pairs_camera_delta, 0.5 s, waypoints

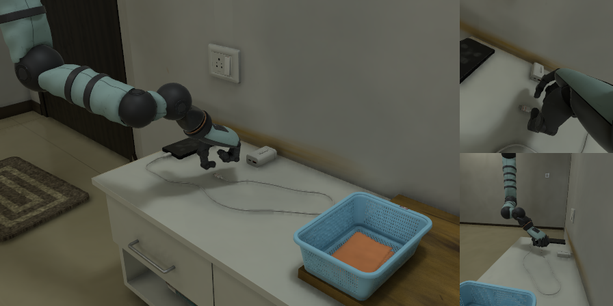R -23 30 1160, 1 84 55, 86 -28 42, 11, tips 15 28 108, 22 63 109, 5 43 74, -11 40 66, -27 37 59. Base. Camera 568, -2 -90 -44

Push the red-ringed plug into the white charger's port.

position x=+0 y=+12 z=+6 rotation rx=+0.0 ry=-0.4 rz=-0.2 thumb thumb_x=+0 thumb_y=+1 thumb_z=+0 index index_x=+0 index_y=+2 index_z=+0 middle middle_x=+0 middle_y=+0 middle_z=+0 ring ring_x=+0 ring_y=+0 ring_z=+0 little little_x=+0 little_y=+1 little_z=+0 | base forward=+0 left=+0 turn_left=+0.0
